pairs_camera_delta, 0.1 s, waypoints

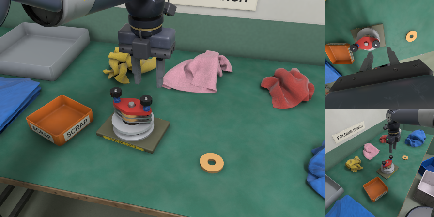R -32 -66 659, 1 77 63, 96 17 -23, 42. Camera 559, 0 -77 -64

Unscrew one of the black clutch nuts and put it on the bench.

position x=-6 y=+5 z=+11
